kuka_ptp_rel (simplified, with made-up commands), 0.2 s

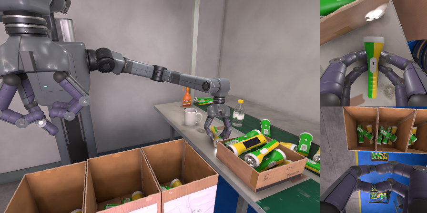R joints 108 13 -90 74 106 -98 -28, 687 41 323, 0 0 -100, 0 100 0, 0, tips 0 0 176, 22 14 130, -22 14 130, -22 -13 130. L joints -30 71 31 92 80 -82 51, 490 702 33, 16 -10 -98, -50 -86 0, 34, tips 22 26 176, 22 -27 176, -22 -24 176, -22 21 177. Torso joints 459. Camera 1068 118 481, -86 39 -34, 41 91 -1

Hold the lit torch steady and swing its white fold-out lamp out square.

L: PTP_REL {A1 -0.03, A2 -0.05, A3 0.04, A4 0.02, A5 -0.03, A6 -0.01, A7 -0.02}
L: GRIP(28.0)
L: SET_thumb({thumb_x 0.0, thumb_y -6.6, thumb_z -1.4})
L: SET_index({index_x 0.0, index_y 7.2, index_z -1.7})
L: SET_middle({middle_x 0.0, middle_y 3.5, middle_z -1.8})
L: SET_ring({ring_x 0.0, ring_y -5.0, ring_z -2.3})
